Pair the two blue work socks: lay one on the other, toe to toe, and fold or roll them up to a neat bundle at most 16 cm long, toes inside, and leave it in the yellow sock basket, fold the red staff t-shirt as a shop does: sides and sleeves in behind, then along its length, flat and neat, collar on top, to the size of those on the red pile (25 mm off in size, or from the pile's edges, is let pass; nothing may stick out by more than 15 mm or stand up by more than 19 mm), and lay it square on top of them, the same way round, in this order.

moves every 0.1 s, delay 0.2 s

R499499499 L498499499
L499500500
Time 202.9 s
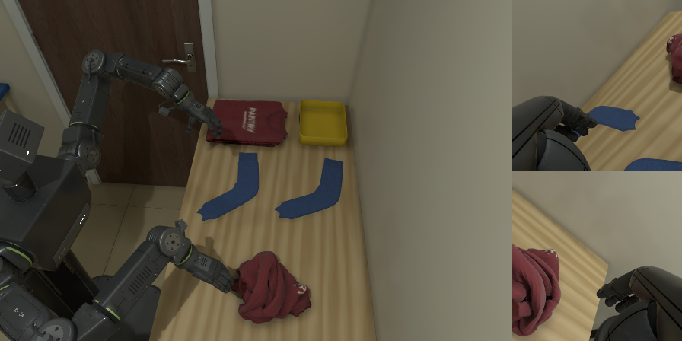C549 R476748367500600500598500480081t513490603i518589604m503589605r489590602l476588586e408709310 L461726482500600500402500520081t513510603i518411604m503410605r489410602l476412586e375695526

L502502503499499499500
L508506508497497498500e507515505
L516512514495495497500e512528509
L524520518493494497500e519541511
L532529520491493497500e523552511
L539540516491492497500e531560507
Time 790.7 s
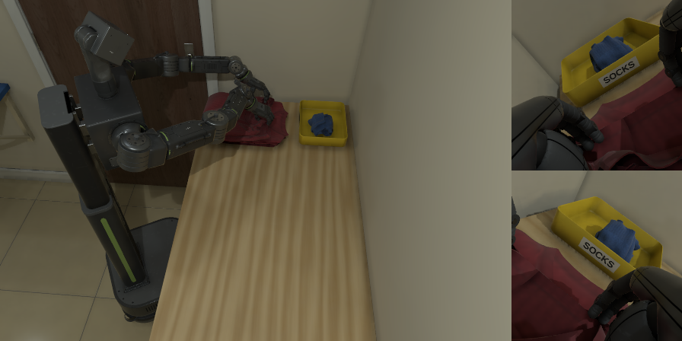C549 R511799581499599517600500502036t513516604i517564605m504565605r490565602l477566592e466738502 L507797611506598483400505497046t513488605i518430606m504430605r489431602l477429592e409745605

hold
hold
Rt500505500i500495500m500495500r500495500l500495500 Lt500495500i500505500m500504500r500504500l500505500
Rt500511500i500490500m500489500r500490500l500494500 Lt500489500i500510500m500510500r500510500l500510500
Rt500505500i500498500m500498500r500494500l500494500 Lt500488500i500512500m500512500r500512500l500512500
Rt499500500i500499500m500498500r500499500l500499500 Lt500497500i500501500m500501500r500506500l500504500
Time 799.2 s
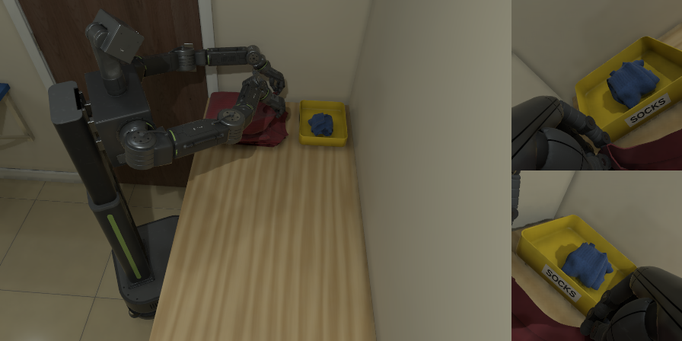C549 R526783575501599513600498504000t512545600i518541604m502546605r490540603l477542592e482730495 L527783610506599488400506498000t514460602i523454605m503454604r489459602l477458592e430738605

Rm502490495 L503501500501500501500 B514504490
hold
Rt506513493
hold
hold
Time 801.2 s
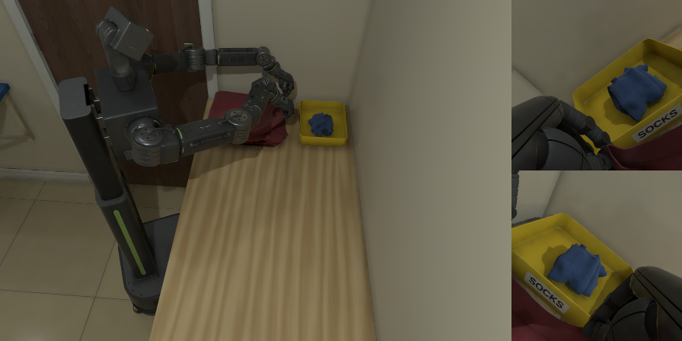C549 R536786574502599512600498501000t509546599i515541603m502547606r490540603l477542592e487732496 L538786609505599489400505501000t514460602i523454605m503455604r489459602l477458592e438739606

R506521495499499499500 L502521496501499498500
R505520495499499498500 L501519497501498498500
R503518496 L500518497
R503517496499499498500 L500516497501499499500
R503516496 L499516497501499499500
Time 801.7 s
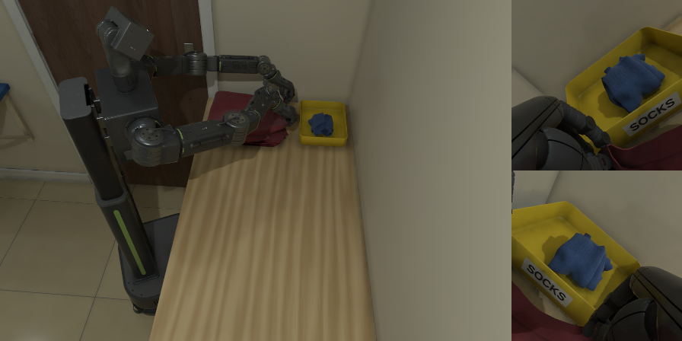C549 R539795573503599510600496503000t509545599i515541603m502547606r490539603l477542592e484736498 L539795608507599490400507499000t514460602i523454605m503455604r489459602l477458592e440743602

R502515497 L500515497
R501513497500499499500 L499514497501499499500
R501512497 L499511497
R501510497 L499509498
L499506498501499500500
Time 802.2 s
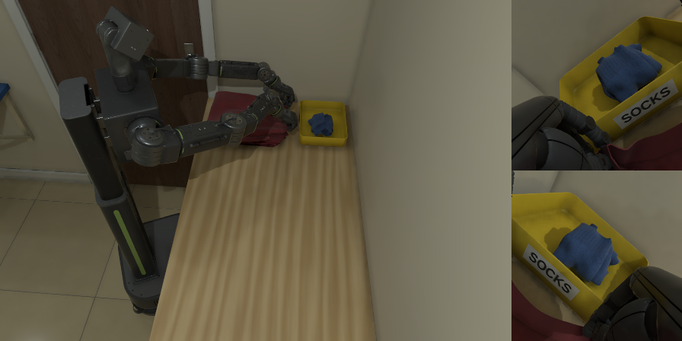C549 R540803572504599510600495504000t509545599i515541603m502547606r490539603l477542592e481740500 L540802608509599491400508498000t514460602i523454605m503455604r489459602l477458592e440746600

R499502498
hold
hold
hold
hold
L500499500500500499500
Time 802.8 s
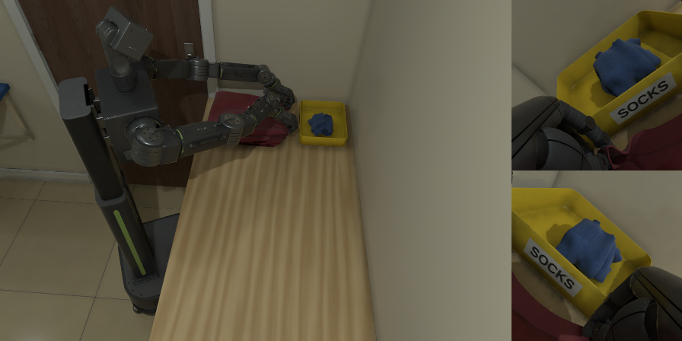C549 R541804572505599510600495504000t509545599i515541603m502547606r490539603l477542592e480740502 L540804608509599491400508497000t514460602i523454605m503455604r489459602l477458592e441746599

R499500498 L502500501500500498500
L503500502500500497500
R499501498 L503500503501500497500
R499500498
hold
L500499499500500499500
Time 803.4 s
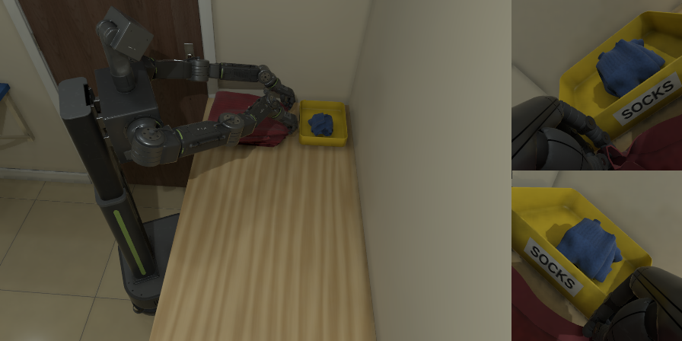C549 R541804572505599510600495504000t509545599i515541603m502547606r490539603l477542592e479741502 L541804609511599492401511497000t514460602i523454605m503455604r489459602l477458592e442746597

hold
hold
hold
L498499498
hold
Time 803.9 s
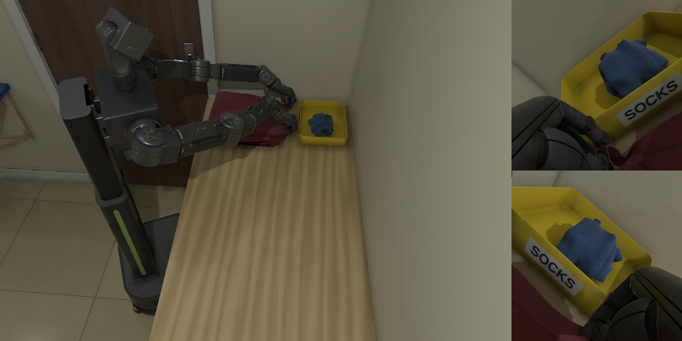C549 R541804572505599510600495504000t509545599i515541603m502547606r490539603l477542592e479741502 L542804609512599491401512498000t514460602i523454605m503455604r489459602l477458592e443746596

hold
hold
R499499498500500499500t506510495i501492497m502492496r500502500l499501500 L499499499t502484491i494511495m501504498r500498500l499498500
Rt504495501i501502500m501501498r499510501l498508501 L500498499500500499500t500498498i494503498m500496500r500491501l498492501
R499499498500500498500t503478505i502515502m501510499r499518500l499518501 L500498498500500498500t499516502i496491500m500488501r500486500l499483501
R500499498500500498500t503472505i501516501m501513499r500519500l501519500 L500498498500500497500t500522503i497486500m500485501r500485500l501482500
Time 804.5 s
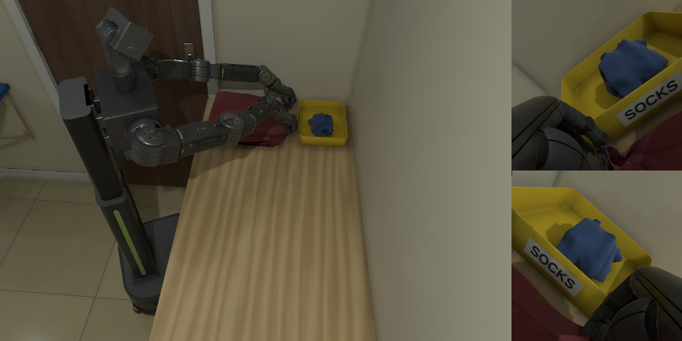C549 R541804572505599509600494504000t510545599i516541604m503548606r489542603l476544592e479741502 L542804610513599491401512497000t513460602i520453606m503454604r489456602l476456592e443746596

R500498498500500498500t504470505i501518502m501512499 L500498498t501524503i498485500m500487501
R499497498500500498500t502484502m500507500r501506499l501506499 L499497499500499498500t501517501i499491500m500494500r500492500l501494499
R498496498t501490500m500502500 L498495499t500513500i500498500
R498494498t500494500 L497494499t500510500m500501500
R497492498t500496500i500501500 L497491499
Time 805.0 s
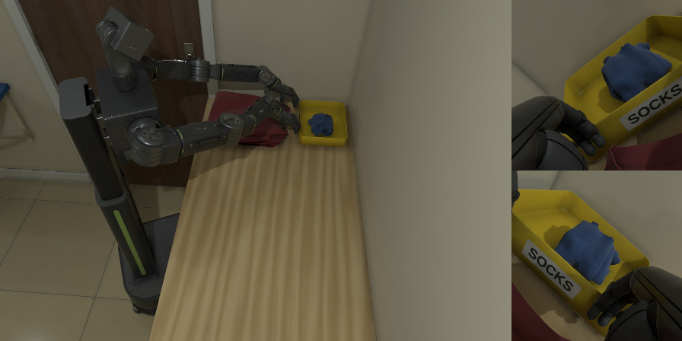C549 R541804572508599509600492504032t513517604i518560605m503562605r490561602l477563592e480741502 L543803610516598491401515497032t513483604i517438605m503438605r489439603l477438592e442747597

R497490497t500501500 L497490499
Rt500504500 Lt500496501
Lt500494501
L498497498t500494500
R499498499
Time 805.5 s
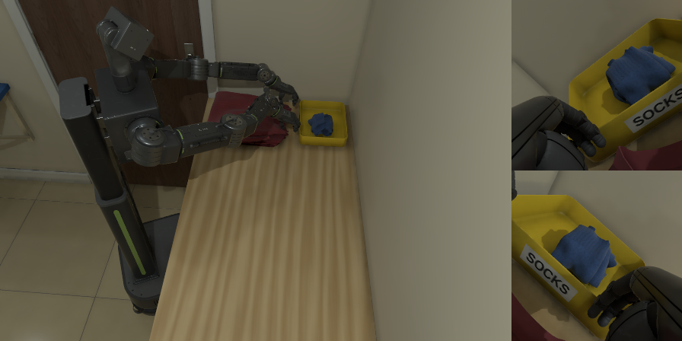C549 R541801572508599509600491504033t513516604i518561605m503561605r490561602l477563592e482740499 L542801610516598491401516497034t513486605i518439605m503439605r489439603l477437592e441746599

hold
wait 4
L498498498
hold
hold
L498498498
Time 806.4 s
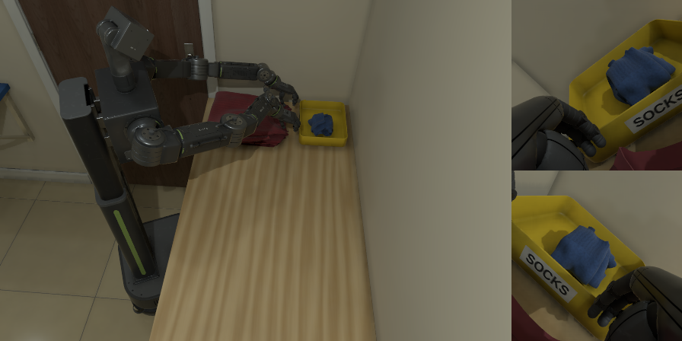C549 R541801572508599509600492504032t513517604i518561605m503561605r490561602l477563592e482740500 L542801610516598491401516497031t513482604i518439605m503439605r489439603l477437592e440746599

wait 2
R495489495500501501500t499497500i500504500m500503500r500504500l500504500 L495489499501500501500t500503500i500497500m500497500r500497500l500497500
R491479493499502501500t499491500i500509500m500509500r500510500l500510500e512488488 L492479500501499502500t500509500i500492500m500491500r500491500l500492500
R488471490499502502500t500486500i500514500m500514500r500515500l500514499e517484483 L488471501502498502500t500514500i500486500m500486500r500487500l501489500
R485469488498503503500t500488500m500512500e515484483 L485470502502497503500t500512500i500488500m500488500r500488500l501490499
R481472486498503504500i500507500e515485482 L481474503502497503500t500508500e484488522
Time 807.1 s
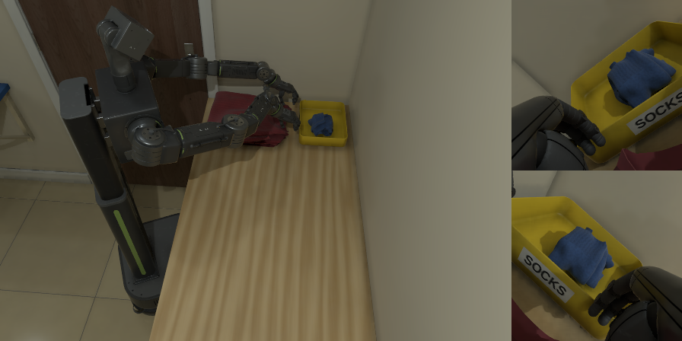C549 R539797571507599509600492503043t512512604i518567605m503567605r490567602l476570592e485737496 L541797610515599492401514496041t513487604i518434606m503433605r489433603l477432592e437745604

R477475484497503503500e514482483 L478479505502496503500l500496499
R472479482497503503500l500501500e514477483 L475483506502496503500
R468481480496504503500e512471485 L472486507502496503500
R466483479496504504500e510467488 L471487508503496503500
R466485478496504504500e507460493 L471489508503497503500
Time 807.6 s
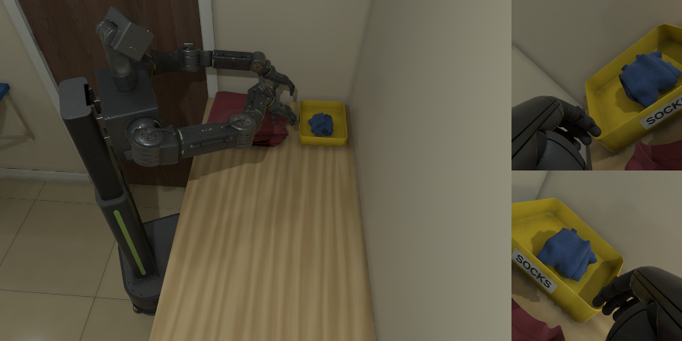C549 R529786564504600505600496498062t513502604i518576605m503576605r490577602l476578591e492728488 L531787613511599497401510491061t513498604i518424606m503424605r489423603l477422591e428741614

R469487480496504503500e505461495 L473490507502497503500
R474489482497504503500e501465499 L477492506502497503500e489496509
R482493487e500477500 L485495503e491499506
hold
hold
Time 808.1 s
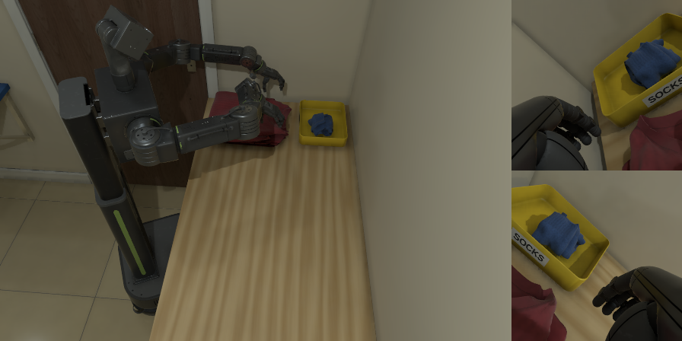C549 R518781557501600501600499493062t513502604i518576605m503576605r490577602l476578591e494713485 L521783616507600501401507486062t513498604i518424606m503424605r489423603l477422591e420738620

hold
hold
hold
hold
Rt514507501i501508499m500503501r500501500
Rt538528495i502521494m500514500r499509500l500502499
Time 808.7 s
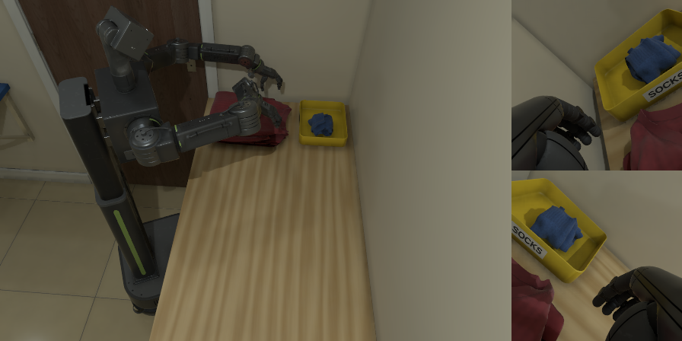C549 R516780556500600500600500493062t513502604i518576605m503576605r490577602l476578591e494712485 L520783617507600501401507486062t513498604i518424606m503424605r489423603l477422591e419738620

Rt547550481i503529488m500533495r498521497l496510495
Rt532564466i504532480m500540487r496537486l493515491
Rt500561462i503523483m500532485r497531484l491520485
Rt487540474r498518488l493519483
Rt485519488i501506495m501509492r499508493
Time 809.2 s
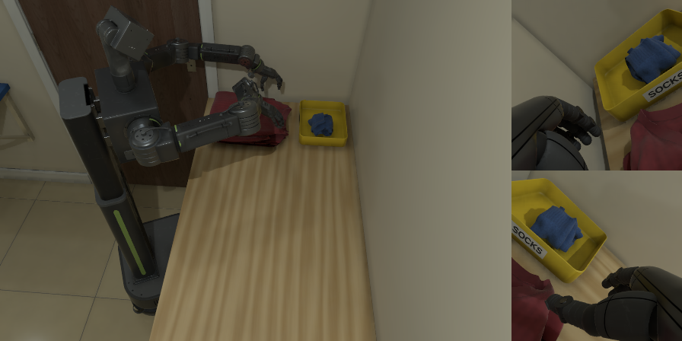C549 R516781556500600500600500493036t564567575i522614587m503618595r486612591l471591584e494712485 L520783617507600501401507486062t513498604i518424606m503424605r489423603l477422591e419738620

Rt491506497i500503497m501506494r499506494l498505494
R499499498500499500500t495503499l499502497
R496499496500497499500i500502498
R492500492500494498500i500502497e501491496
R488500488500491498500i500502497l500502498e502485491
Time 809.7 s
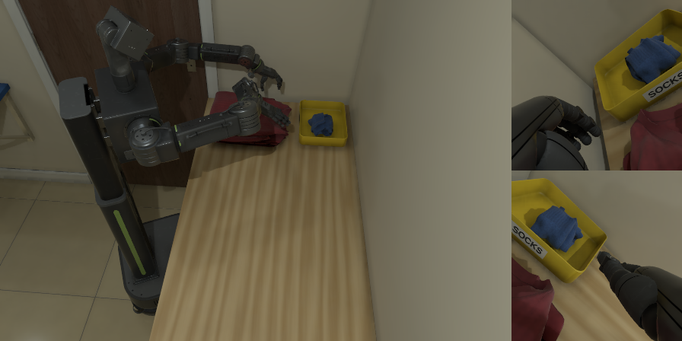C549 R516780556500600500600500494024t547587562i522619584m504628586r485621582l467601574e494712485 L520783617507600501401507486062t513498604i518424606m503424605r489423603l477422591e419738620

R486501485500488498500t501500500e502480489 L499498499
R484501483500487498500l500502498e503484486
R483502483500486498500l500501498e503486485
R481502482500485497500t499500501l499501498e504491482
R480502482500484497500
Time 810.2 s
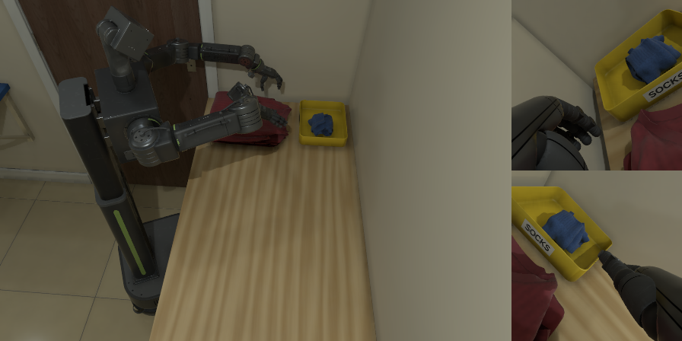C549 R511781551503600501600497509024t548587562i522619584m504628586r485622582l467603572e495705479 L520783617507600501401507486062t513498604i518424606m503424605r489423603l477422591e419738620

R480502481500483497500l500501499
R479502482501483497500l500501498
R478503483501483497500t501500500l500501499
R478504484501483498500l500501498
R477504485501483498500l500501499e502498485
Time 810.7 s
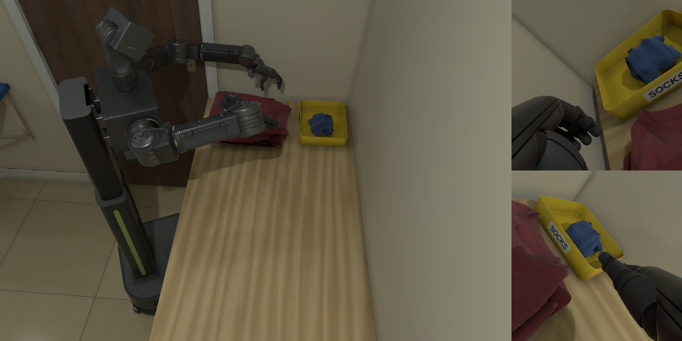C549 R503782544508600503594491532024t547587563i522619584m504628586r485622582l467603572e497703471 L520783617507600501401507486062t513498604i518424606m503424605r489423603l477422591e419738620

R476505486501483497500t499501500l500501498e502499487
R475506487502483497500l500501499e502501488
R473508487502483497500l500501498e503505487
R471509487503482497500t499501500l500501499e502508489
R469510487503482497500l499501498
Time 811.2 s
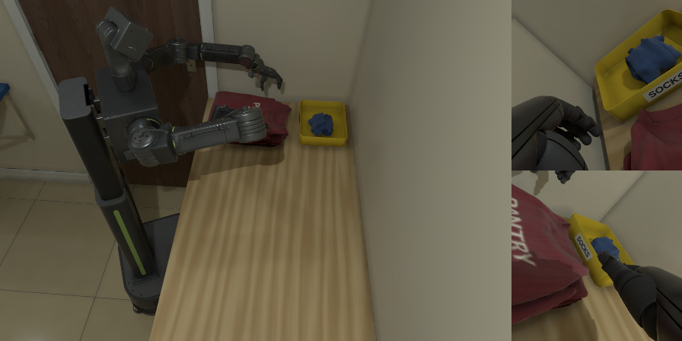C549 R494784539511599507583486555024t547587563i522619584m504628586r485622582l467603572e498703465 L520783617507600501401507486062t513498604i518424606m503424605r489423603l477422591e419738620

R469511488503481497500l499501499
R469512489503482498500t499500500l499501498e503519487
R469513490503482498500t501500500l500501499e504525482
R470513490503482498500t501500500l500501498e503531478
R471513492503483498500l500501499e502533477
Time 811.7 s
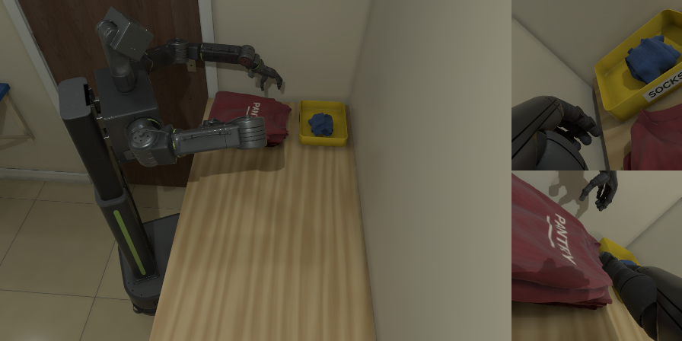C549 R481789534513598515564480574024t546588562i522619583m504628586r485622582l466603572e499709460 L520783617507600501401507486062t513498604i518424606m503424605r489423603l477422591e419738620

R474514493503484498500l500501498e500533478
R475515495503484499500l500501499e498533478
R477516497503484499500t501500500l500501498e496532480
R478518497503485499500l500501499e495531482
R478520498503485499500l500501498e494532481
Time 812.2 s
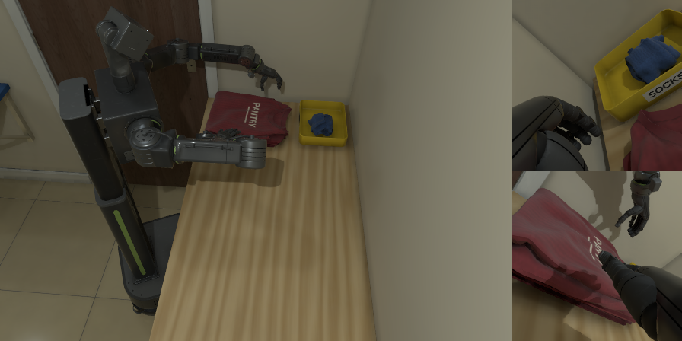C549 R469796532511597522541475588024t547587562i522619583m504628586r485622582l467603572e499723452 L520783617507600501401507486062t513498604i518424606m503424605r489423603l477422591e419738620

R479521498503485499500l500501499e492532482
R480521498503486500500t499500500l499501498e491530482
R481521498502487500500l499501499e490529484
R482520498502488500500l500501498e490526485
R484518499502489500500i500501498l500501499e491521490
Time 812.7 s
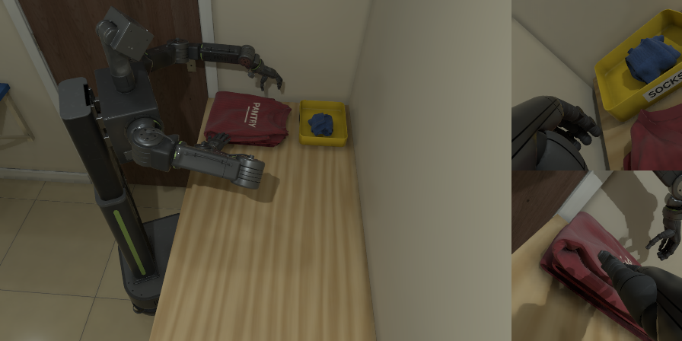C549 R461804531507596528524472593024t547587562i522619583m504628586r485622582l466603572e496737445 L520783617507600501401507486062t513498604i518424606m503424605r489423603l477422591e419738620

R487515499502491500500l500501498e494514494
R491509499502494500500l500501499
R495504499l500501498
Rl500501499
Rl500501499
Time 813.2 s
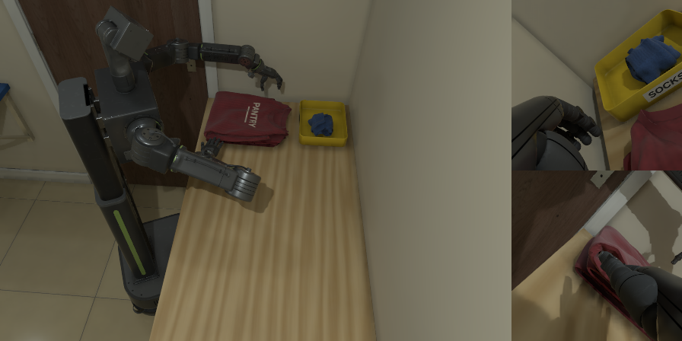C549 R455810531503595531511469595024t547587562i522619584m504628586r485622582l467603572e493743442 L520783617507600501401507486062t513498604i518424606m503424605r489423603l477422591e419738620

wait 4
R500500500
hold
hold
hold
R499505501499500500500
R499510503
R499513504
